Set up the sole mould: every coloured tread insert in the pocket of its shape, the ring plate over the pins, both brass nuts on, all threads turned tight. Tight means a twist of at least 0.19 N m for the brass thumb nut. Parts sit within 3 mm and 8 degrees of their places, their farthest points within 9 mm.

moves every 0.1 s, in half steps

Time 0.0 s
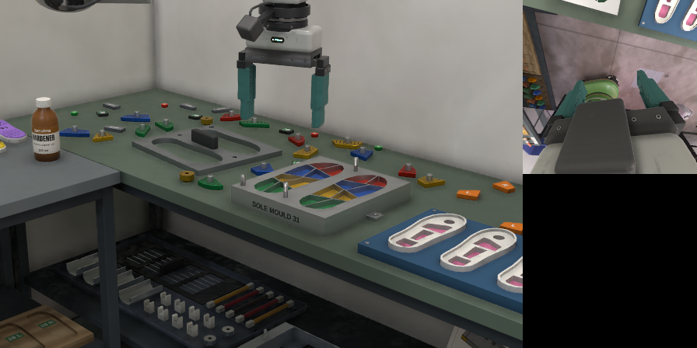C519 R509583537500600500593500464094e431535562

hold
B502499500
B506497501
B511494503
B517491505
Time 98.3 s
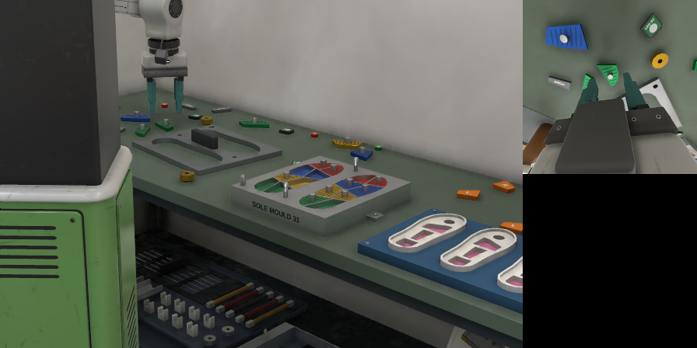C519 R450626706500600500597500523048e399546644

R500530500
R500524500
R500516500
hold
hold
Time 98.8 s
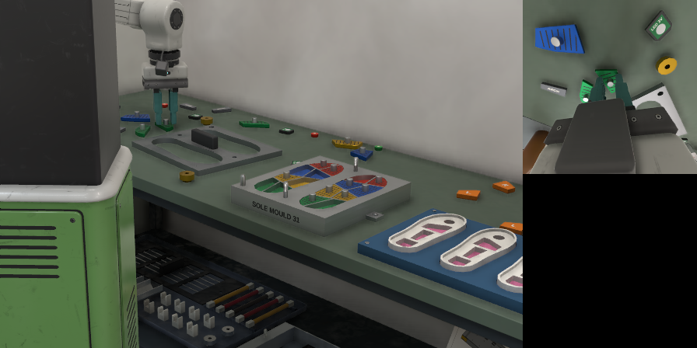C519 R450632706500600500597500523022e402549643

R500498500500500500478
R500500500
hold
hold
hold
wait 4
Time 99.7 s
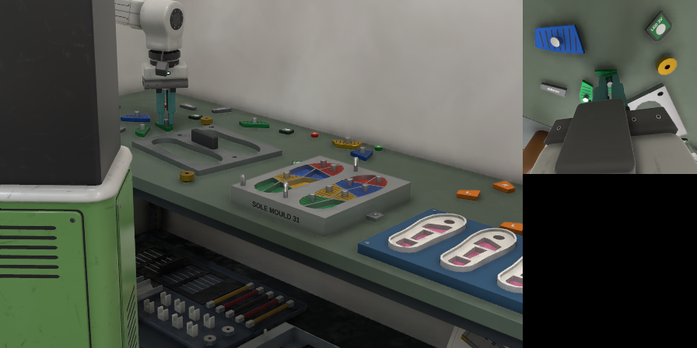C519 R450632706500600500597500523011e402549643

hold
hold
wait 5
R500480500
R500462498
R506444487500504500500e475478502
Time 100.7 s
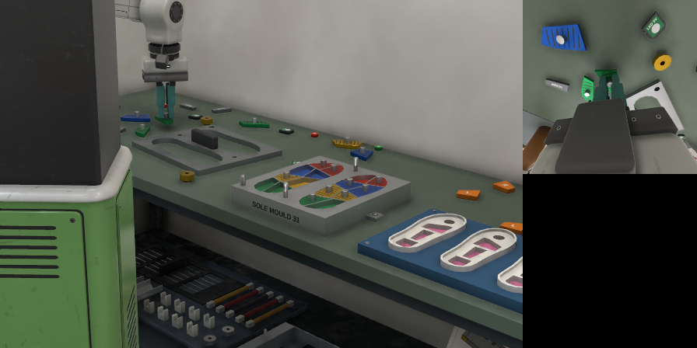C519 R450627706500600500597500522010e400547643

R515438472500508500500e470476499
R526440449500514500500
R535450429498520500500
R546466410498524500500
R553476397500528500500e484504485
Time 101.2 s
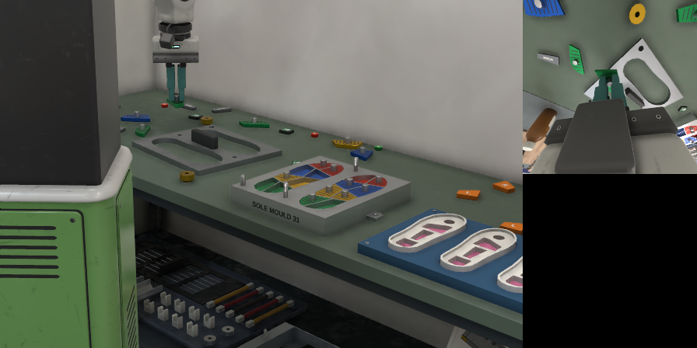C519 R459614688500600500600500506010e393545640

R556486389500530500500e492506489
R556492389498530500500e501510492
R558496388498530500500e511516496
R558498388498530500500e518516501
R558500390498530500500
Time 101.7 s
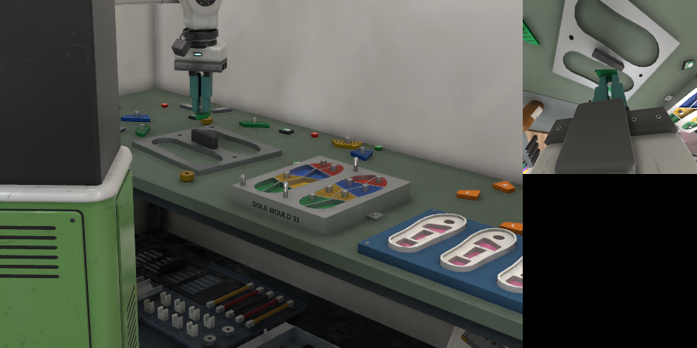C519 R473613662500600500598500481010e393548638

R555500391500530500500
R556500389500530500500
R556500389500530500500
R556500389500530500500e560522515
R556498389498530500500
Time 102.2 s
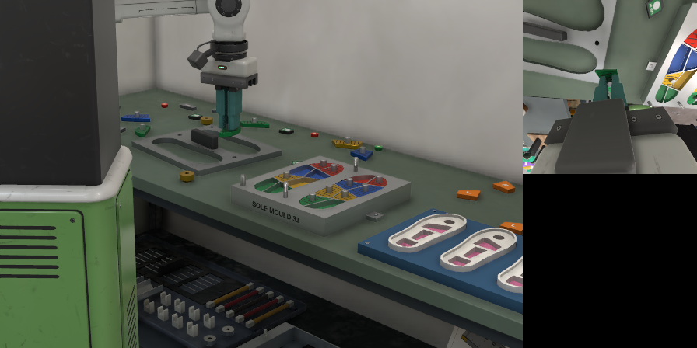C519 R487613633500600501589500455010e405554641

R557498392498530500500
R558500390500530500500
R556504389500530500500
R555508391500530500500
R550514402500526500500
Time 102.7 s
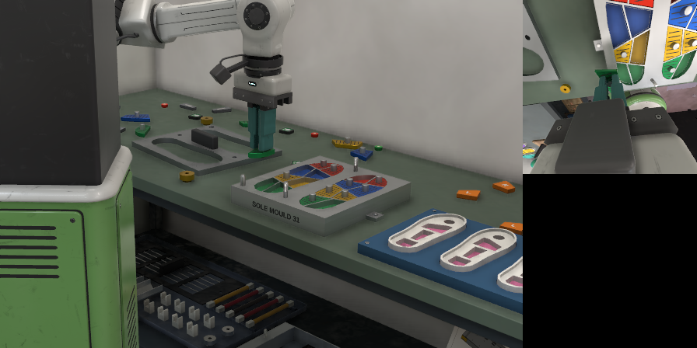C519 R504614601500600500572500430010e428563640

R541520417500522500500e574524477
R529524442498516500500e551516482
R520526463498510500500
R511520479500506498500
R505514493
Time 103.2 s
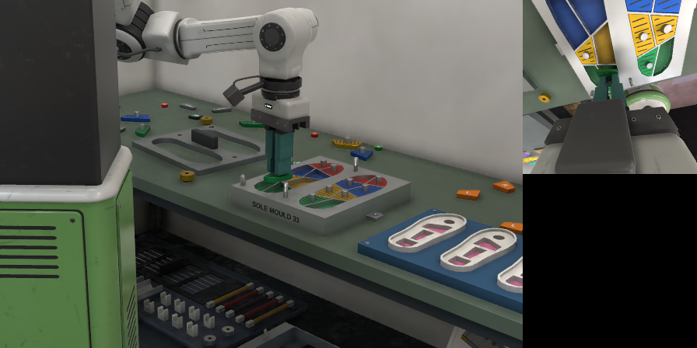C519 R510620589500600500563500423010e441568635

R500508498
R500504500
hold
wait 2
R500502500
R498506500
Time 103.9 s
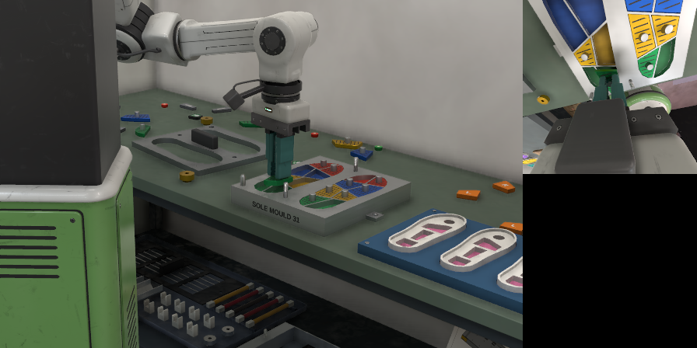C519 R510621589500600500564500423010e441568635

R498508500
R500510500
R500510500
R498510500
R500508500
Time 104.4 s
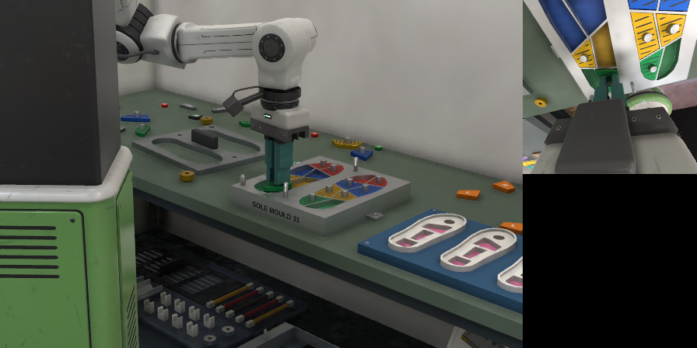C519 R510624589500600500564500423010e440568635

R500508500
R500510500
R500510500
R500508500500500502510
R500504500500500502507
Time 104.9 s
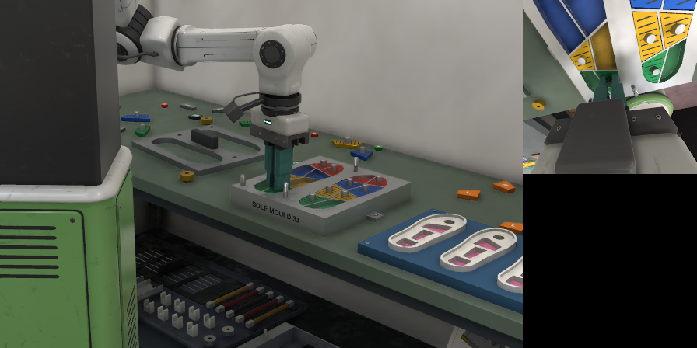C519 R510626589500600500563500423010e440569634

hold
hold
hold
hold
hold
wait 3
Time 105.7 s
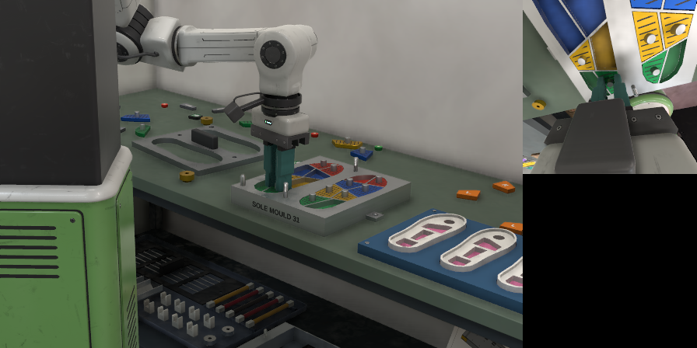C519 R510626589499600500563500423017e440569634

R500486500
R502472502500500498531
R506462511
R512458526
R521458546500498498500
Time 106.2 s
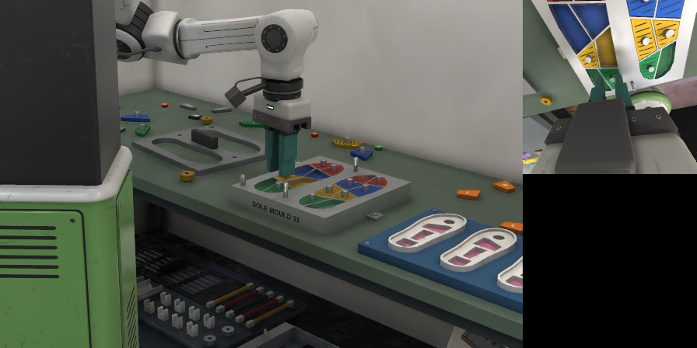C519 R511619592500600500563500423026e440567636

R528466565502498498500
R536476582502498498500e507472531
R542482594503498496500e507468533
R545488600503498496500e508470530
R547494602505498497500e510472526
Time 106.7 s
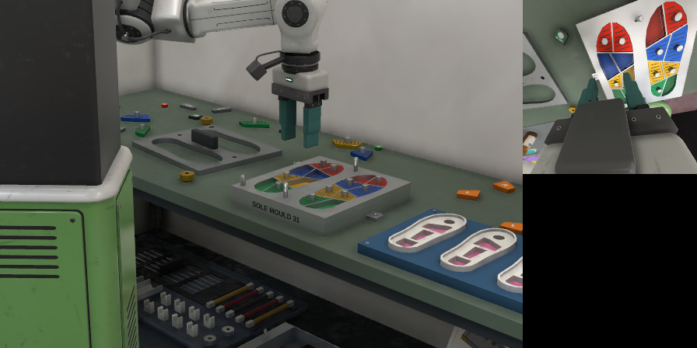C519 R521613614503600502565500424048e442560643

R545498602505498497500e512474524
R545500602505498495500e515474523
R545500600503498494500e519474521
R545498600503498494500e523474520
R547498600505498497500e527474518
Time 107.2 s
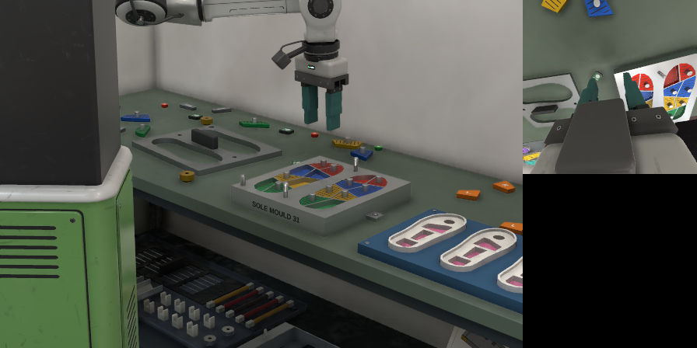C519 R531613638505600505566500425048e447553649

R545500600505498497500e532474515
R545504600505498495500e536474514
R545510600503498494500e539476510
R541520589503498496500e542482505
R533530574505498497500e541488498
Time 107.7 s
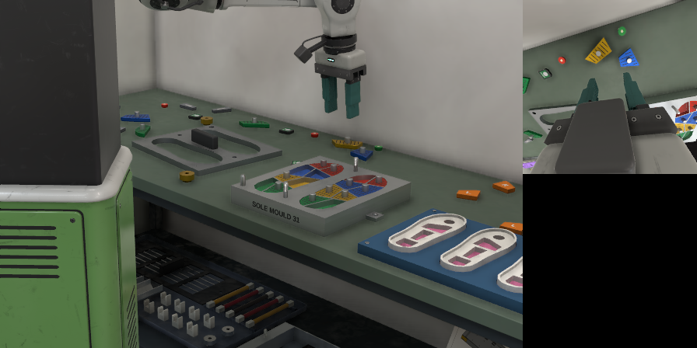C519 R544615667509599507568500426048e457547652

R524536554
R515536537
R507530517
R503520505
R502512500
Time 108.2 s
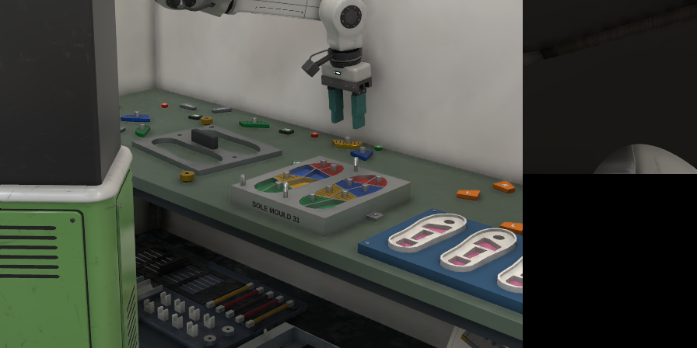C519 R548623676510599509568500427048e464547650

R500506500
hold
hold
hold
R500510500500500500474
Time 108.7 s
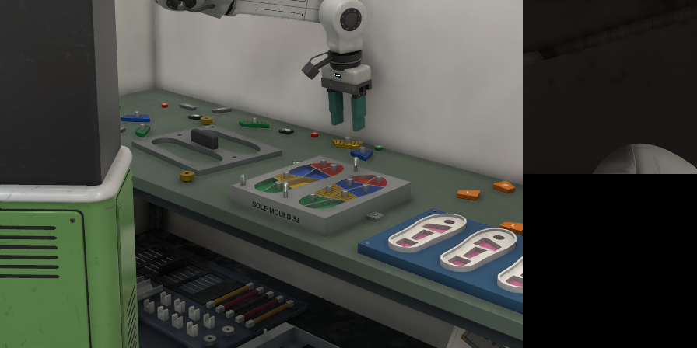C519 R548624676510599509568500427048e464547650

R500522500
R500530500
R500530500
R500522500
R500514500
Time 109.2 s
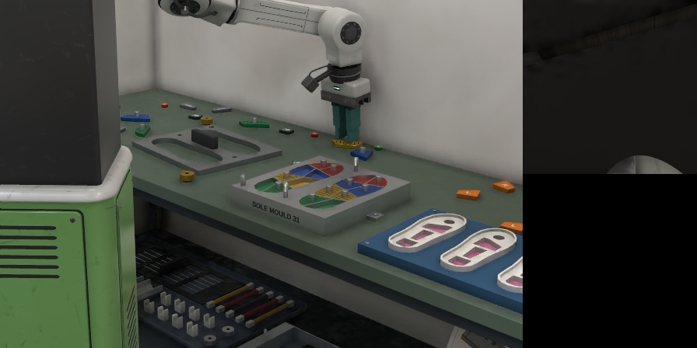C519 R548631676510599509568500427022e466549648

hold
hold
hold
R500500500500500498478
hold
hold
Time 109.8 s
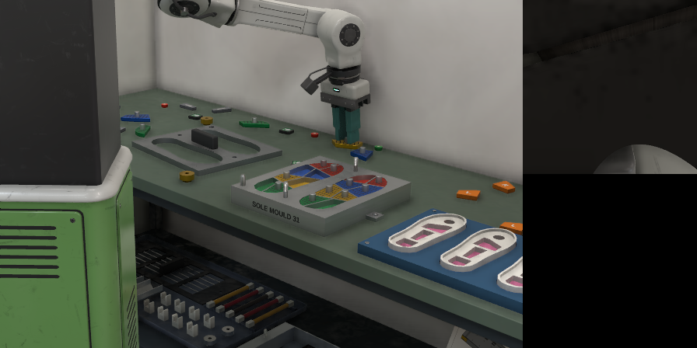C519 R548632676511599509568500427022e466550648

hold
hold
hold
hold
hold
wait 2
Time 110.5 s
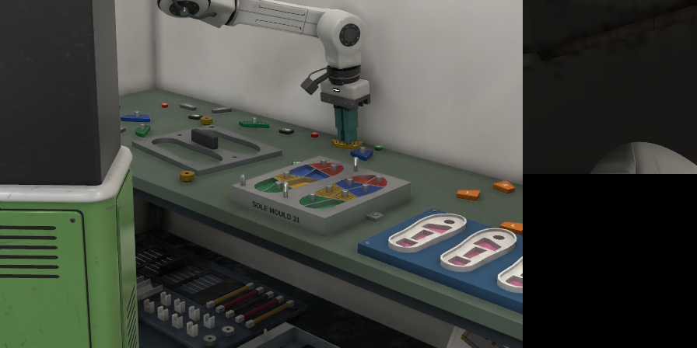C519 R548632676511599509568500427010e466550648

R500482500
R498464498
R496446489500508500500
R492440476500520502500e470482522
R484442457500534502500e462484522
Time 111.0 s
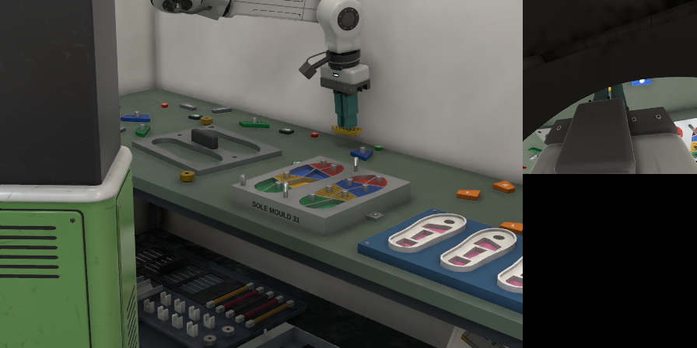C519 R547622674511599509563500422010e461547651

R477452440500546502500
R471464425500560500500
R469476414500570500500
R466488406498574500500e461500506
R466494406498574502500
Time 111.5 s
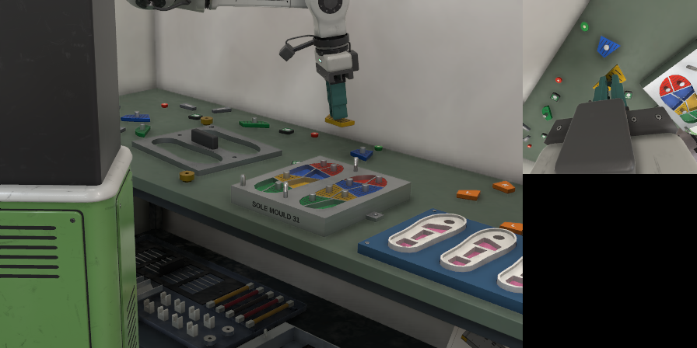C519 R540613654514599502513500401010e449547654

R466496406500574502500
R466498406500574502500
R466500406498574500500
R466500408498574500500e495490507
R466500408500574500500e505486509
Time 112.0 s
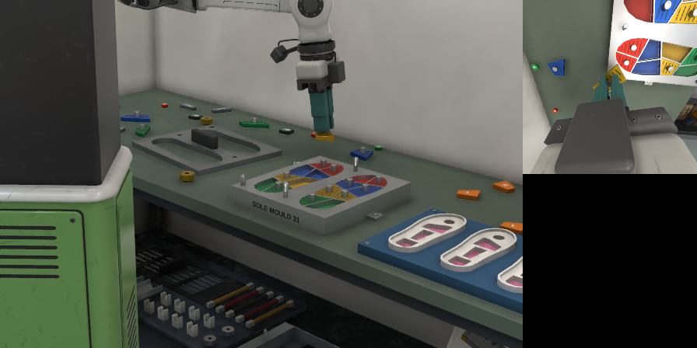C519 R531613629512599493448500415010e444546655

R468500408500574500500e515486506
R468504406500574502500
R468508408500572502500
R470518418500564500500
R474526431498554500500
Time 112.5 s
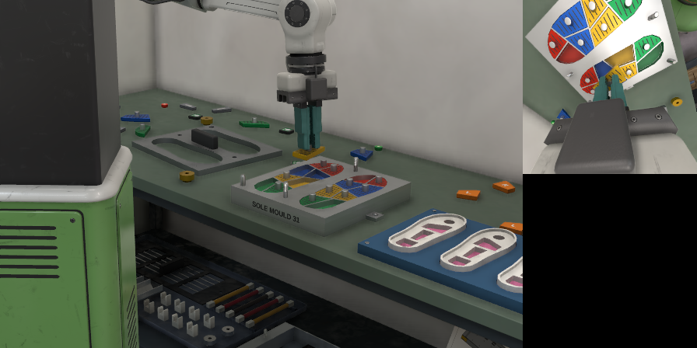C519 R523615605505599488407500464010e450544655

R481530451498540500500
R489530468500526500500
R495526483500512500500
R497518491500504500500
R498510498
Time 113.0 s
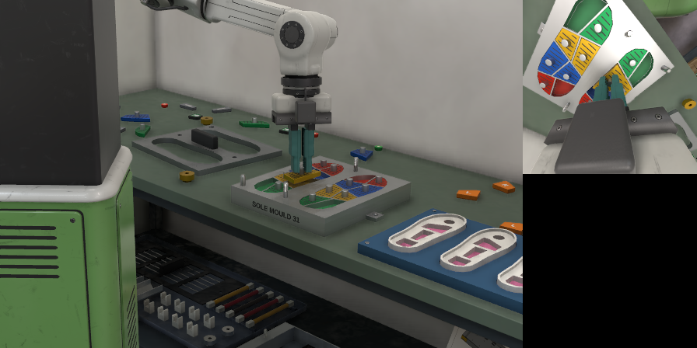C519 R520622597502599486401500485010e453546653

hold
R502500502
hold
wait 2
R500500500
R500504500
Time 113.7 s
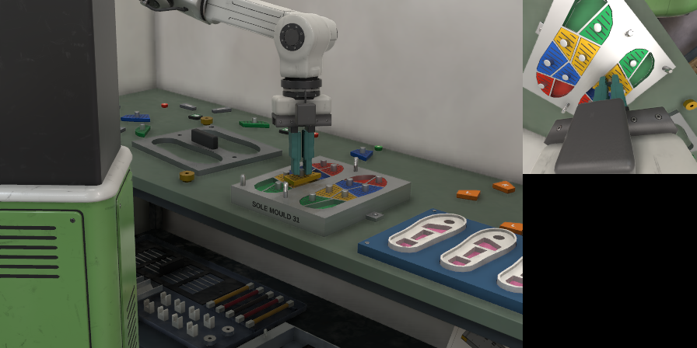C519 R520623597502599486401500485010e453547653

R500508500
R500510500
R500510500
R500510500
R500508500500502500510
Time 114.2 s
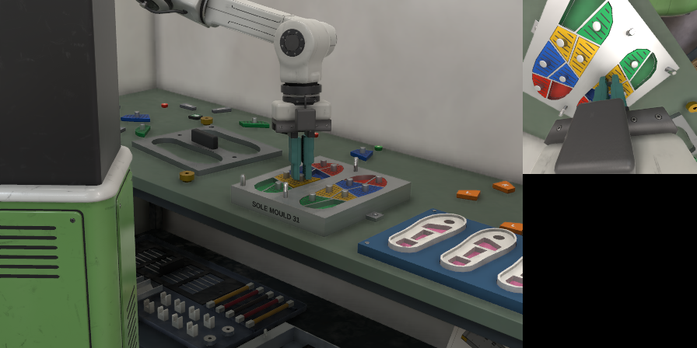C519 R520625597502599486401500485010e453548652

R500504500500502500507
R500502500500500500500
hold
hold
hold
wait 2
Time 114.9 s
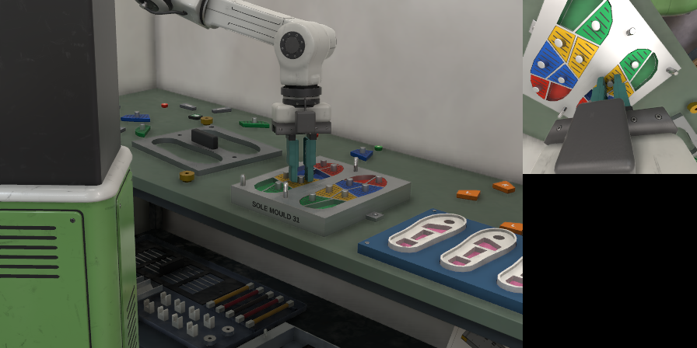C519 R520626597502599486401500486017e453548652

R500486500
R502472500500500500531
R506462511e508476515
R514458525502500500500e511470518
R525460544506498501500
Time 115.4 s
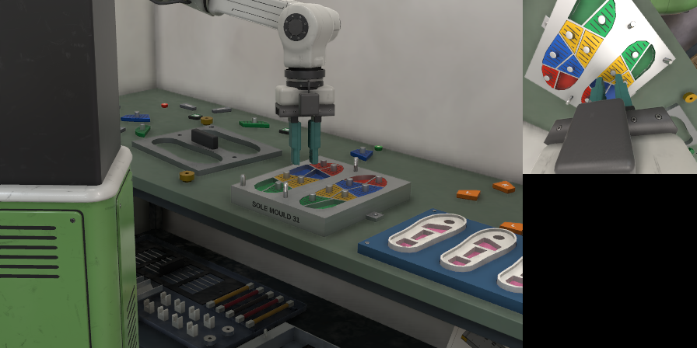C519 R521619600502599487401500485021e454544655

R535466560506498501500
R543476577508496501500
R551484591510496502500
R554490595510496502500
R554494597510496502500
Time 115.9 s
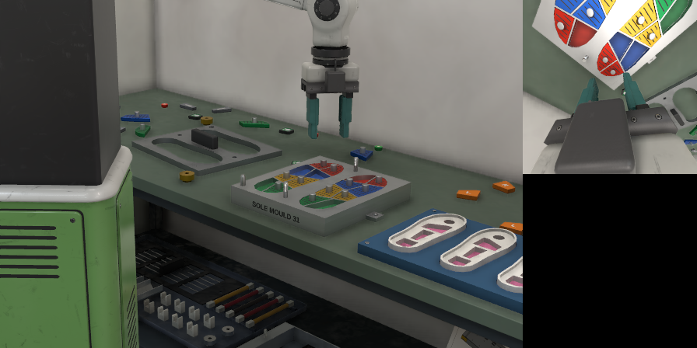C519 R534613623501600495402500482048e459536658

R554496595510496502500e532474503
R554498595510496502500e538474500
R554504595510496502500e541480496
R552512593510496502500e542490490
R548520584508496499500e543496486
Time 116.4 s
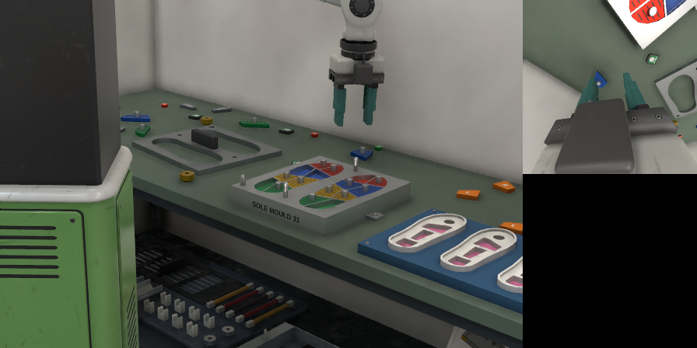C519 R548614648499600503402499479048e470531657

R542528571508498499500
R530536551506498501500
R519538533504498501500
R509530518
R503520507
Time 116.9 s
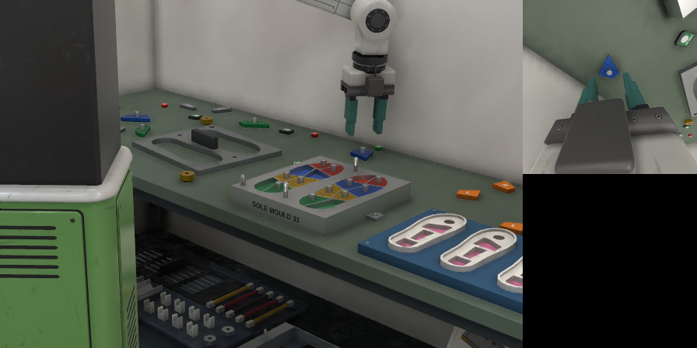C519 R554623659498600506403499477048e478533652

R500510500
R500506500
hold
R500500498
hold
hold
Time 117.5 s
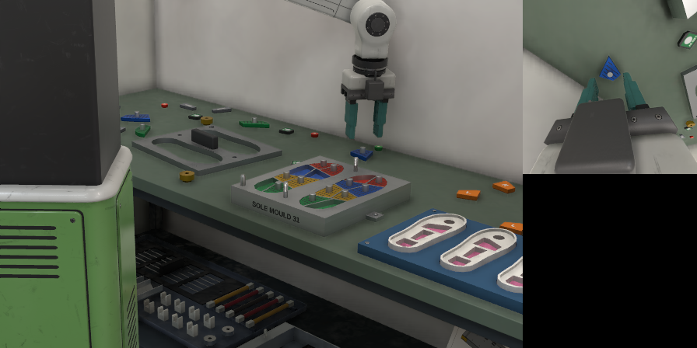C519 R554624659498600506403500477048e478534652

hold
R500510500500500500474
R498522500
R498530500
R500530500
R500524498
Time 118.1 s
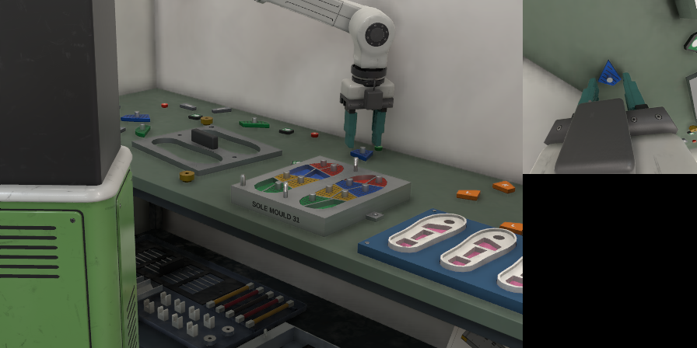C519 R554629659498600506403500477042e480537649

R500514500
R500506500
hold
hold
R500500500500500500478
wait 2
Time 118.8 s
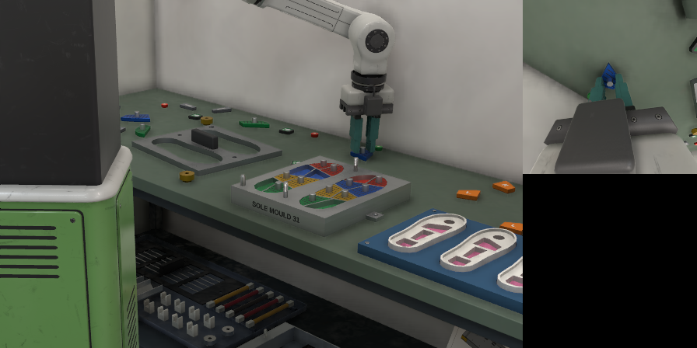C519 R554632659498600506403500477022e480538649

R500500498
hold
hold
hold
hold
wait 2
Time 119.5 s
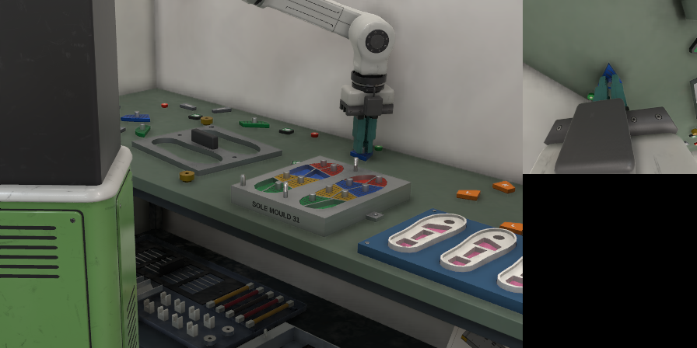C519 R554632659498600506403500477010e480539648

R500482500
R500462500
R497446495500492500500e486470524
R494440489500480500500
R489442480500466500500
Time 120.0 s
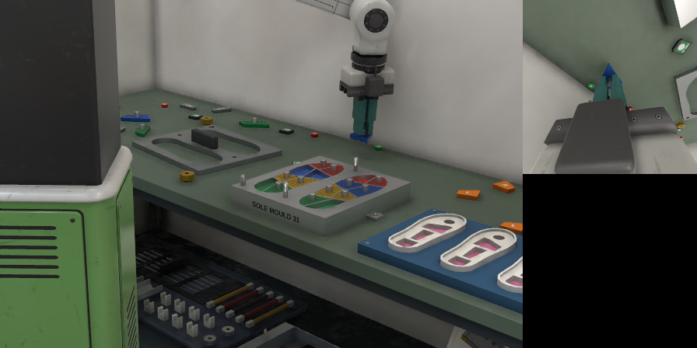C519 R553620657498600507405500468010e477533653

R486450472500452500500
R481464465500440500500
R478476460500430502500e485500506
R477486456500426502500e488506502
R479492454500424500500e486514500
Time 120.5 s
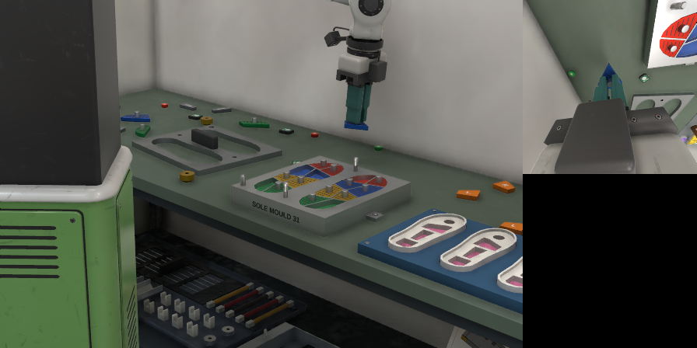C519 R548613647494600505440500420010e472532656

R477496456500424500500e482520497
R477500456500424500500e481524495
R479500456500424500500e481526493
R479500456498424500500e479528493
R476498458498426500500
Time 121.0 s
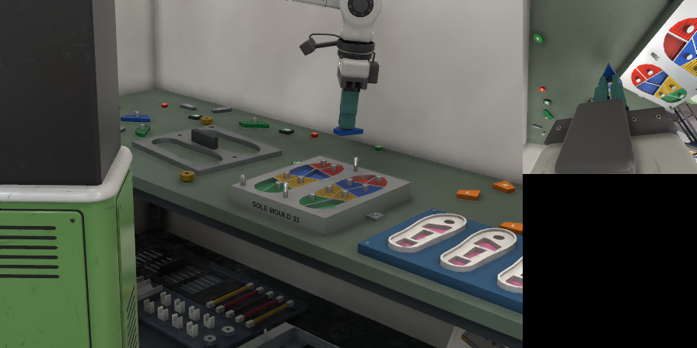C519 R543613636493600500498500400010e467539654

R477500456500426500500
R477500456500424500500
R479500456500424500500e476534486
R477500456500424502500
R479500456500426502500
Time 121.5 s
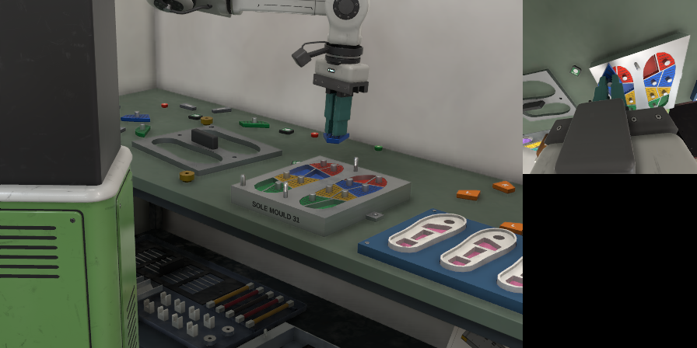C519 R537613625495600496562500421010e460548651

R477498456500426500500
R477500456500424500500e470542473
R477504456500424500500e470542469
R479510456500426500500e469546463
R480518460500434500500e470546459
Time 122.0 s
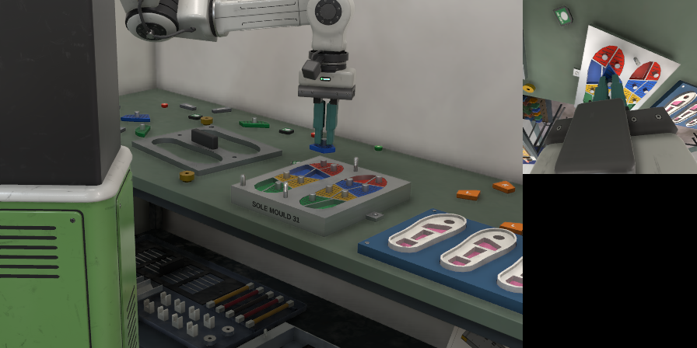C519 R530614612499600493599500484010e453560642

R483526467500444500500e472542459
R488532476500460500500e479534466
R492532485500474500500e484526475
R497526493500486500500e490514484
R499518496500494500500
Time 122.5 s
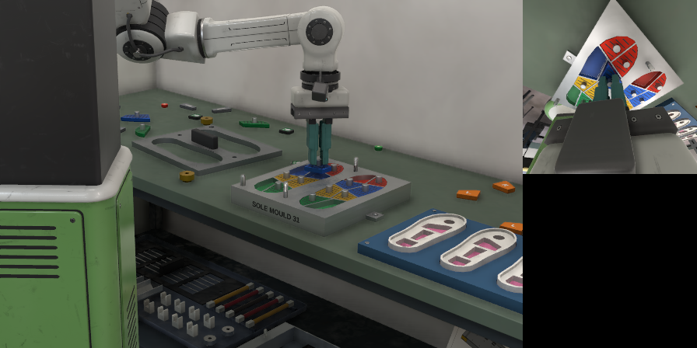C519 R528622608501600493599500512010e448568634

R498510500
R500504500
hold
R500500500
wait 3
R500500500
R500504500
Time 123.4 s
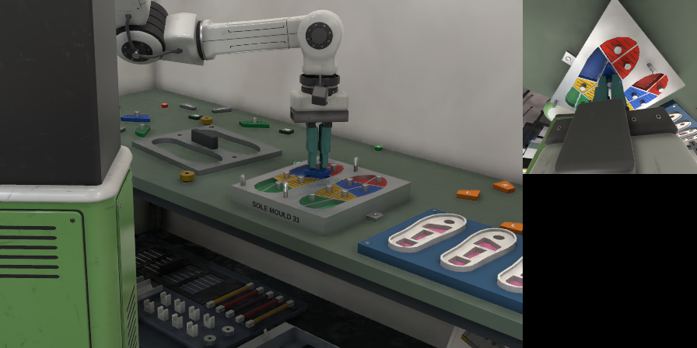C519 R528623608501600493599500512010e447568634

R500506500
R500508498
R500510498
R500512500
R500508500500500500510
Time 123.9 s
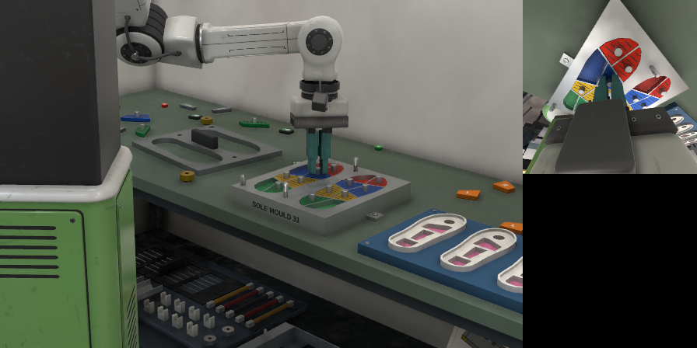C519 R528626607501600493599500512010e447569633

R500504500500500500507
hold
hold
hold
hold
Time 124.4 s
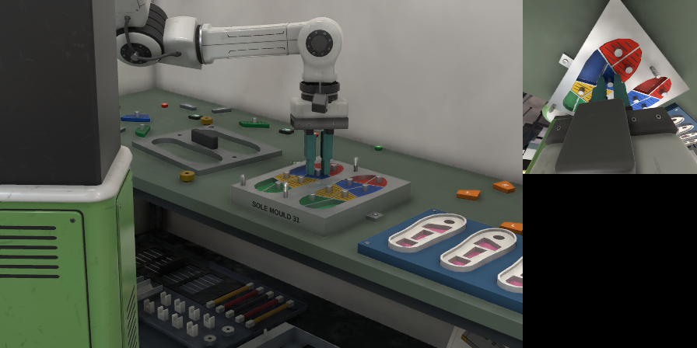C519 R528626607501600493599500512017e447569633

hold
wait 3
R500488500
R498474502500500500531
R490462511500498500500
R480456523
